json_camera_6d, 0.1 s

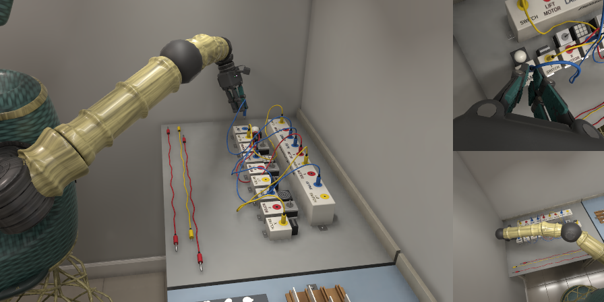R 51 -172 1642, 32 90 29, -53 42 -74, 12. Base. Camera 810, 1 -86 -51
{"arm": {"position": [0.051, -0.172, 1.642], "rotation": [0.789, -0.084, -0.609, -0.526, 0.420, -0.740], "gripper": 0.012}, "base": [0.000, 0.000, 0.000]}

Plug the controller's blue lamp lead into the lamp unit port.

{"arm": {"position": [0.053, -0.165, 1.647], "rotation": [0.789, -0.090, -0.608, -0.522, 0.423, -0.740], "gripper": 0.000}, "base": [0.000, 0.000, 0.000]}
